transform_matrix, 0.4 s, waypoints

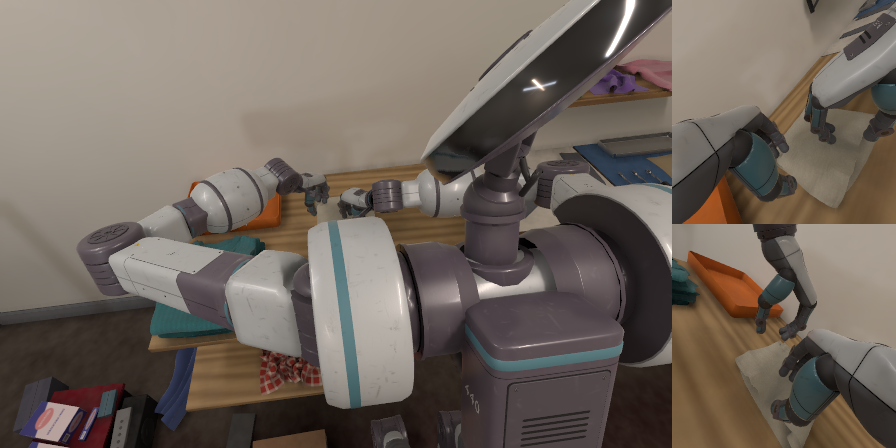R 656 122 840, 17 7 -98, 88 44 18, 42, tips 21 26 153, 30 89 154, 6 89 154. L 720 230 867, 7 -5 -100, -84 53 -9, 42, tips 21 -27 153, 30 -89 155, 6 -89 155. Base. Camera -178 213 1660, 71 -3 -71, -11 -99 -6
right matrix: -0.444 0.880 0.166 0.656 0.896 0.438 0.073 0.122 -0.009 0.181 -0.983 0.840; gripper: 0.042; thumb: 0.021 0.026 0.153; index: 0.030 0.089 0.154; middle: 0.006 0.089 0.154
left matrix: -0.534 -0.843 0.069 0.720 -0.845 0.532 -0.054 0.230 0.009 -0.087 -0.996 0.867; gripper: 0.042; thumb: 0.021 -0.027 0.153; index: 0.030 -0.089 0.155; middle: 0.006 -0.089 0.155
base: 0.000 0.000 0.000

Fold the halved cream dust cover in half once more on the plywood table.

right matrix: -0.478 0.876 0.058 0.685 0.878 0.478 0.021 0.072 -0.009 0.061 -0.998 0.848; gripper: 0.043
left matrix: -0.219 -0.975 0.030 0.704 -0.976 0.218 -0.016 0.204 0.009 -0.032 -0.999 0.851
